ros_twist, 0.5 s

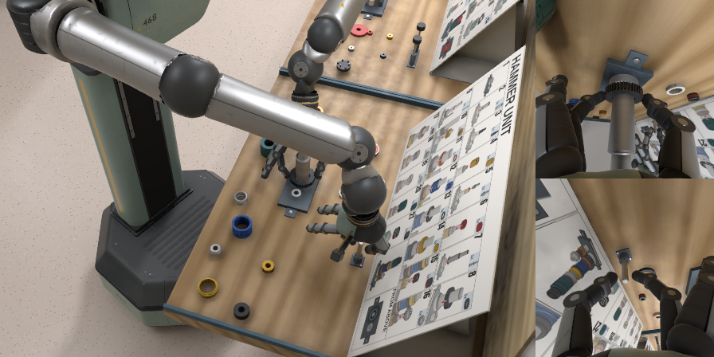R 684 -29 871, -4 20 -98, -98 -18 1, 20, tips 0 -20 145, 23 102 129, 0 18 147, -23 103 129. L 464 53 846, 36 -41 -84, 77 64 1, 51, tips 0 34 146, 23 -84 142, 0 -35 147, -23 -84 142. Camera 1014 -663 1945, -42 46 -78, 74 67 0

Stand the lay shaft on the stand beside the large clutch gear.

right_twist: {linear: {x: 0.001, y: 0.000, z: 0.000}, angular: {x: 0.00, y: 0.00, z: 0.00}}
right_gripper: {position: 0.020}
right_thumb: {thumb_x: 0.000, thumb_y: 0.000, thumb_z: 0.000}
right_index: {index_x: 0.000, index_y: 0.000, index_z: 0.000}
right_middle: {middle_x: 0.000, middle_y: 0.000, middle_z: 0.000}
right_ring: {ring_x: 0.000, ring_y: 0.000, ring_z: 0.000}
left_twist: {linear: {x: 0.000, y: 0.000, z: 0.000}, angular: {x: 0.00, y: 0.00, z: 0.00}}
left_gripper: {position: 0.126}
left_thumb: {thumb_x: 0.000, thumb_y: 0.066, thumb_z: -0.006}
left_index: {index_x: 0.000, index_y: -0.022, index_z: -0.017}
left_middle: {middle_x: 0.000, middle_y: -0.075, middle_z: -0.005}
left_ring: {ring_x: 0.000, ring_y: -0.022, ring_z: -0.017}
